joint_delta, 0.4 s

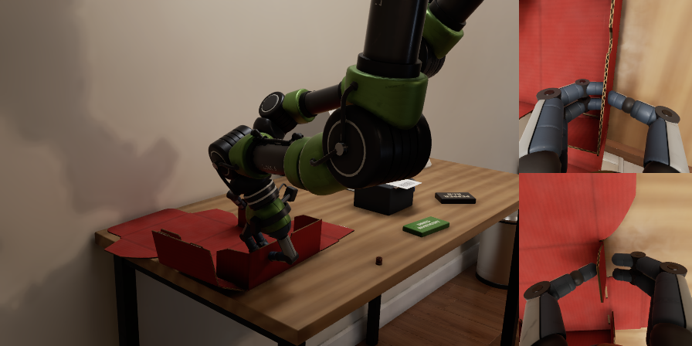R joints -5 32 39 44 -68 70, 654 -98 54, 18 2 -98, 9 -100 0, 17, tips 0 -18 130, 12 16 131, -12 16 131. L joints -13 0 83 23 -103 10, 435 59 43, 27 -32 -91, -96 -9 -26, 0, tips 0 9 126, 12 -5 128, -12 -4 128. Torso joints 777. Base. Camera -264 811 501, 67 -69 -27, -72 -70 1

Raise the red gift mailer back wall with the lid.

R498514465506516485483t500508500i500490499m500490499 L500504484498510495500t500487492i500513492m500512493 B500500500
